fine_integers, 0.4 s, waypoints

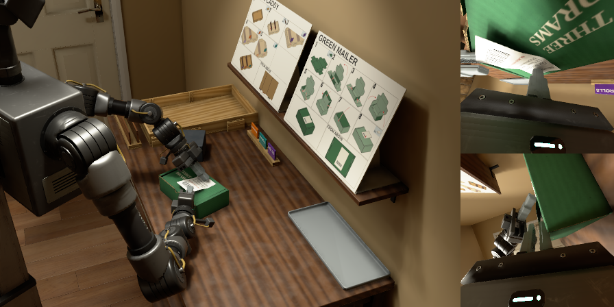R 516 -98 864, 79 61 -7, -10 2 -99, 10. L 610 -77 863, 22 -64 -74, 95 32 0, 0. Base. Camera -468 -1167 1969, 62 56 -55, 67 -74 0
51586,-9828,86412,-14732,8011,-6365,961,60972,-7676,86304,14451,20148,-5572,0,0,0,0

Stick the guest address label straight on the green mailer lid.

48073,-12594,87907,-14734,8001,-6359,2965,60929,-7632,86024,14485,20204,-5574,137,14,0,1
